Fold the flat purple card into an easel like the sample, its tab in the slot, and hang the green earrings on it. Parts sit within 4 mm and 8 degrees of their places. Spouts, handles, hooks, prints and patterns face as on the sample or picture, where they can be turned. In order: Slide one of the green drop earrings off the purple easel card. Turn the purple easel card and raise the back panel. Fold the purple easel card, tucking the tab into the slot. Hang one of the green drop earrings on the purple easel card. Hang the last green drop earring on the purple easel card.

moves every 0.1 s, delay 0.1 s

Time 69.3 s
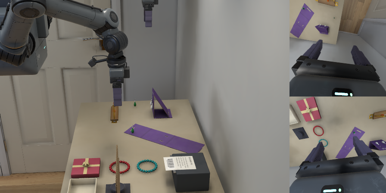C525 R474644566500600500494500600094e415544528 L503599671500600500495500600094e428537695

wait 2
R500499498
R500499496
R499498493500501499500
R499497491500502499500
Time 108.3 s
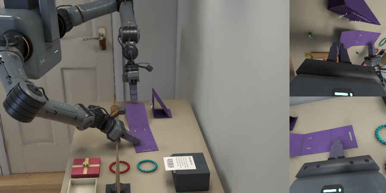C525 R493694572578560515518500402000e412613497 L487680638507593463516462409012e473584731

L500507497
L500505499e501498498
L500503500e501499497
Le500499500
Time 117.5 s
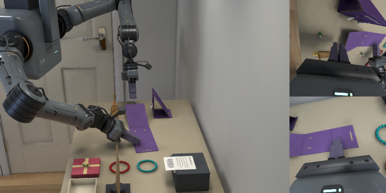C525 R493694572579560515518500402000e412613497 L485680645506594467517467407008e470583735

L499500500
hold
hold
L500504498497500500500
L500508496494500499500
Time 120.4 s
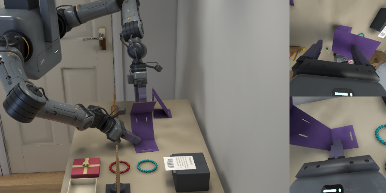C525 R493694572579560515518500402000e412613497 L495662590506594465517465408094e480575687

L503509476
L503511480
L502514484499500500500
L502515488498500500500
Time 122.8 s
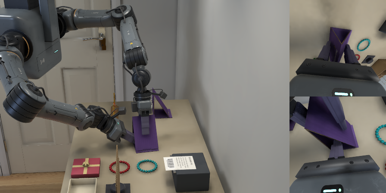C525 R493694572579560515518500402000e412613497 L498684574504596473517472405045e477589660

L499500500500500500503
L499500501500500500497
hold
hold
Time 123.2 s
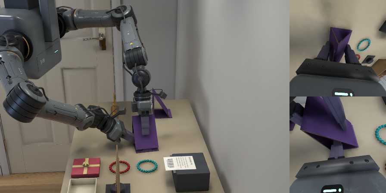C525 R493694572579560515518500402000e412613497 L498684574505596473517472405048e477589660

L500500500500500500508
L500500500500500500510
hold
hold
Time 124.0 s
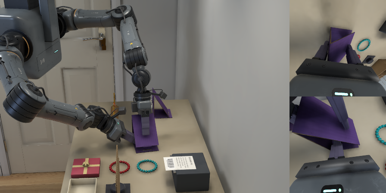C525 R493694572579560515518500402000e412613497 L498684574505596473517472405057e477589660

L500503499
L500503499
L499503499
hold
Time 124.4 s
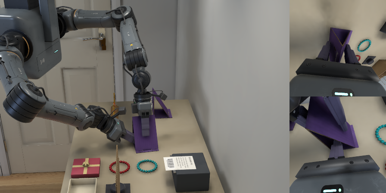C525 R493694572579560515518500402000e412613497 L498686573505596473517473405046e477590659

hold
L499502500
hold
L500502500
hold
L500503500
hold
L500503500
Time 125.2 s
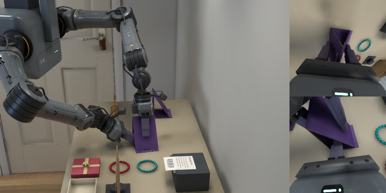C525 R493694572579560515518500402000e412613497 L498686573505596473517472405047e477590659

L500503499
hold
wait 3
L500501500
L499500501
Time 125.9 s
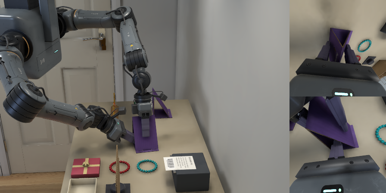C525 R493694572579560515518500402000e412613497 L499686573504596473517473405047e477590659

L499498502
hold
L499499501
hold
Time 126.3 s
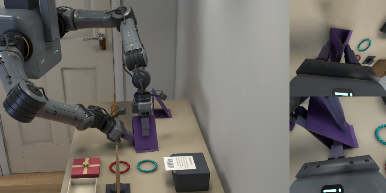C525 R493694572579560515518500402000e412613497 L498686573505596473517472405046e477590659

hold
R499500500500500500500
hold
hold
hold
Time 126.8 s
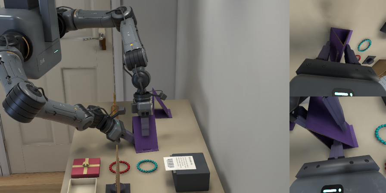C525 R492694572579560515518500402000e412613497 L498685574505596473517472405046e477590660

hold
R500501500
R500502500 L500501500
L500502500
R500503500
R500504501 L499503500
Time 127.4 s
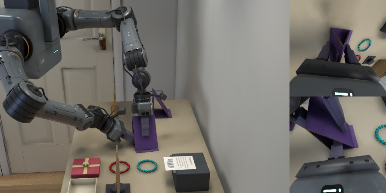C525 R493694572579560515518500402000e412613497 L498686573505596473517472405046e477590659

R499504501
L499502500
L499502500
hold
L500502500
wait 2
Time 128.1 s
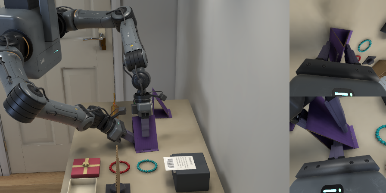C525 R493694572579559515518500402000e412613497 L498686573505596473517472405047e477591659

R498503500 L499502500500500500523
R497502500 L499501501
R493498499 L499498502
R489494498 L499494503
R483490497501501501500e481501492 L499485505
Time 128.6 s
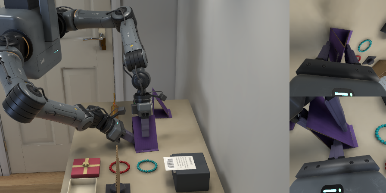C525 R491693572579560515518500402000e410613496 L498686574505596473517472405059e477590660

R478488497502502502500e476502491 L499476508
R475487499505506505500 L498469512
R477486501508511509514 L498465515500502500500
R483488502509513511500e502491500 L499471518500504499500
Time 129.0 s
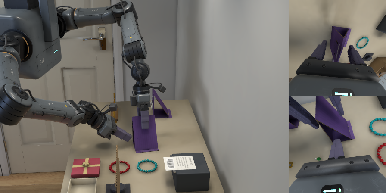C525 R482688571577563513513505401000e402612492 L497676577505596472517472405070e478584665

R488489503509515512500e514497504 L498481519500506498500
R489490503509516512500e524500509 L497486520500507498460
R491490502509517512500e532499513 L497490522499509497460
R493491503509518512500e539495518 L497496525499512496460
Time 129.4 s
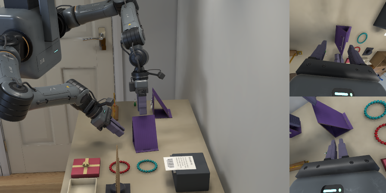C525 R476683572567573508490519402014e406610494 L496666585505596472508472404070e479576675

R493492504508519512500 L497499528499513495500
R494493505507521512500e544483525 L497501531499515495500
R495494508507525513500e549468532 L496502536499518494460
R496495510508529515500e549454539 L495504542498521492500
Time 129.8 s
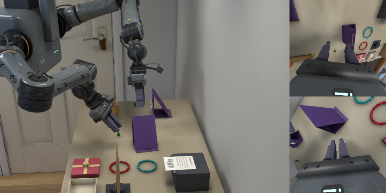C525 R472679574555584501460527412014e422606502 L495665597506595469487470405040e480573688

R498497513507533515500e544448545 L494504548498523491500
R499498514505536515500e538447552 L493504551499524491500
R500497516502537514500e532449556 L494503551499525490500
R500498516500538513500e525455558 L495505551498525489500
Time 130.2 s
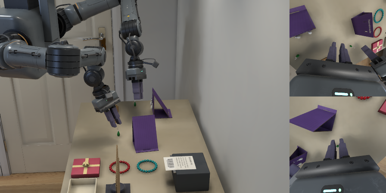C525 R471678580530595487415520451014e443580527 L492667621508593464448473419014e475570715

R500501517498538511500e520463561 L494505551498525489500
R502503519496537509500e517476561 L493505552499525489500e476518560
R504507520494534508500e515490558 L494505552499525488500e471530563
R505510520494530507500e514505549 L494505551499524488500e465532560
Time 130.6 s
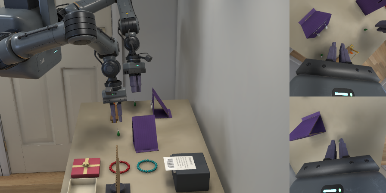C525 R472678588503596473400505504014e451569553 L489669643509591459418483445014e464577742

R504510516495522504500e511512533 L494504546499522489500e463529551
R503508510497513502500 L495503538500519490500e466523539
R502504504498506501500 L496503526500513493500
L498502516500508496500
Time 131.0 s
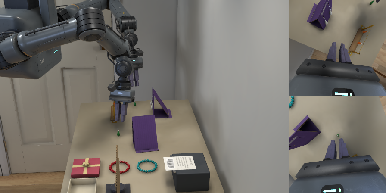C525 R473682594489594468405500532014e454573563 L486670662511589455404498473014e449588759

R500500500 L499501508500504498500
hold
hold
hold
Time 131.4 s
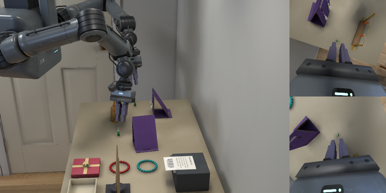C525 R473682594489594467405500532014e454573563 L485671665511588454402500478014e447589761

R500502499500501500500 L501506500
R500505498500502500500 L501513500
R499508496500503500500 L500520500
R498511495500504500500 L500525500e504515499
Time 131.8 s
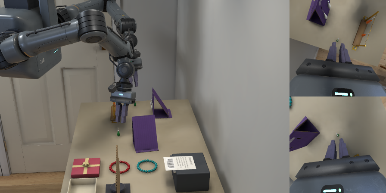C525 R473684593488594468406500535014e455575563 L486676665510588454402500478014e449590760

R498513495500504500500 L500522500e503516499
R498514495501503500500 L500516501e502509499
R499512496 L500508501
R499509497
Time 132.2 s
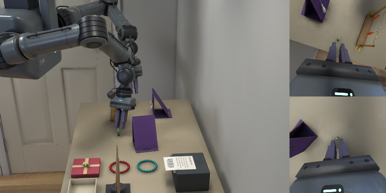C525 R472689591487594469408500539014e455578561 L486683665510588454402500478014e450595760

R499506498
R499503499500500500497
hold
hold
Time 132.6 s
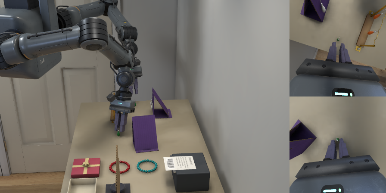C525 R472692590487594469408500539014e456580560 L486683665511588454402500478014e450595760

R500500500500500500497
R500500500500500500497
hold
R500500500500500500497
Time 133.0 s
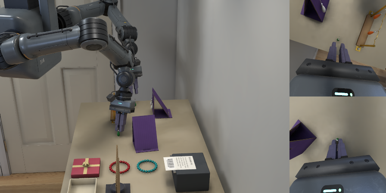C525 R472692590487594469408500539008e456580560 L486683665511588454403500478014e450595760

hold
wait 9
R500498500
R501494500
R505489500501496500500
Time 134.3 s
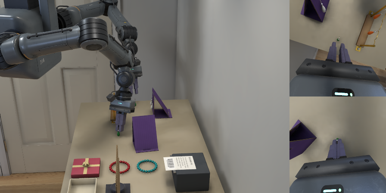C525 R472691590487594469408500539004e456579560 L486683665511588454403500478014e450595760

R510486501503490500500
R518483502505482500500
R526482503507475500500
R530484504508472499500e493481495
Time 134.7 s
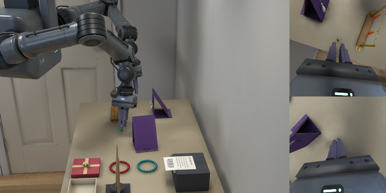C525 R478684591492596472402498519004e454573558 L486683665511588454402500478014e450595760

R527488504507473498500
R520491503505480498500
R512495502503488499500
R506498501502494500500
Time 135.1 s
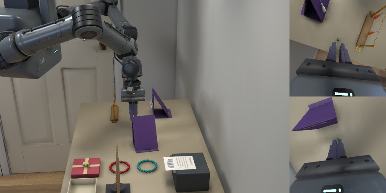C525 R488680592502598480401499487004e452569557 L486683665511588454403500478014e450595760

hold
hold
hold
R500500498 L500502499500501500500
R501500495499501499500 L501504497
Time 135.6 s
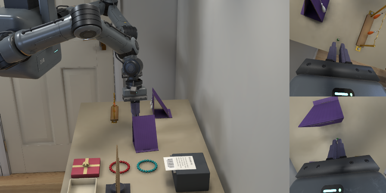C525 R489679593503598482402500482004e451568556 L486683665511588454402500478014e450595760

R502500491499502499500 L501507496500502500500
R503500487500502499500 L500510495500503500500
R504500484500503499500 L500513494
R503499483500503499500 L501513493500501500500
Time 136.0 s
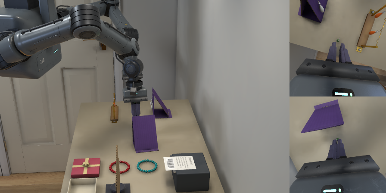C525 R490679588504598481401501484004e451568553 L486687663509588454402500481014e453596757

R503500486 L501511494
R502500489 L501508495
R501500493e499505491 L500505498
R501501495e500508492 L500502499500500500497
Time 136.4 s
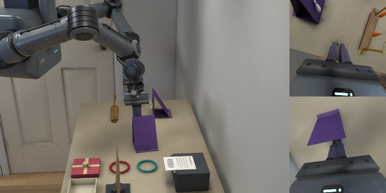C525 R492679583504598481401502486004e450569548 L486691660508588454402500482014e456597755

R501503498e501506496
R500504499 L501500500
R500504500 L501500500500500500497
R500505500
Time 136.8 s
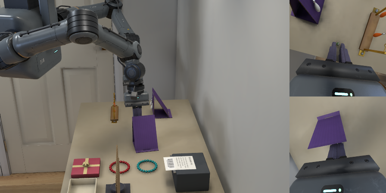C525 R492680582504598481401502486004e450571547 L486692660509588454402500482014e456597755

L500500500500500500497
R500502501500500499510
L500500500500500500497
hold
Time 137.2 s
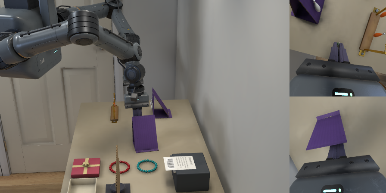C525 R492682582505598481401502486004e450572547 L487692660508588454402500482004e456597755

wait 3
L500500500500500500506
hold
hold
L500497500
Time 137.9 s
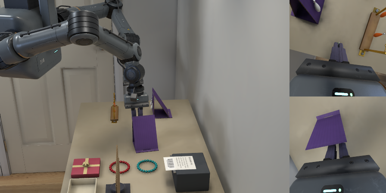C525 R492682582505598481401502486014e450572547 L486692660508588454402500482004e456597755

L500494500
L500491500
L500490500
L500491500
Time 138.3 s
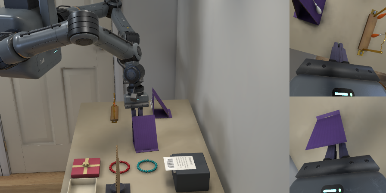C525 R492682582505598481401502486014e450572547 L486689660509588454402500482004e455596756

L500493500
L500496500
hold
hold
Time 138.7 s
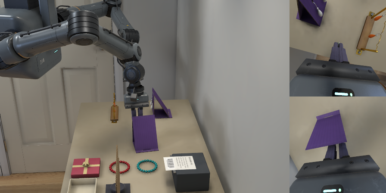C525 R492682582505598481401502486014e450572547 L486686660508588454402500482004e455595756

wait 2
R499500501
R499500503 L500500499
R499498508 L501499494
R498495513 L502498487
R496488515 L505497476501500500500e522492476
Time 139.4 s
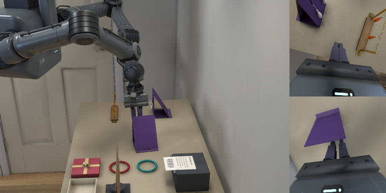C525 R491681584505598481401502486014e451572548 L487686659508588454402500482004e455595755

R494481515 L507497464503500500500
R493473508 L509495454503500500500
R489468500 L509495449503500501500
R483471489 L510495447503500501500
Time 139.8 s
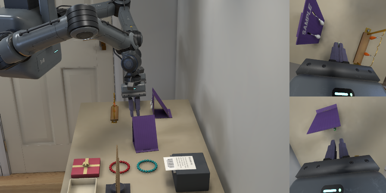C525 R487670589505598481401503486014e448565549 L491684639508590458402500482004e472591735

R477478479 L510494446503500500500
R472489473e481487472 L510494446503500500500e520492441
R469501470e481493470 L510495447504500501500
R469513470 L510494447503500500500
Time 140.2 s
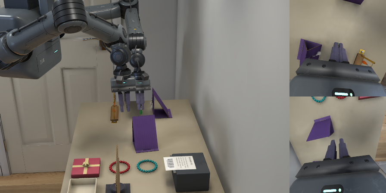C525 R478664580505598481401503486014e442559540 L495682618507592462402500482004e480589716

R472521473 L509494448503500500500
R477526479 L509495453503499500500
R483526484 L508495460503499500500
R489520490 L505497472
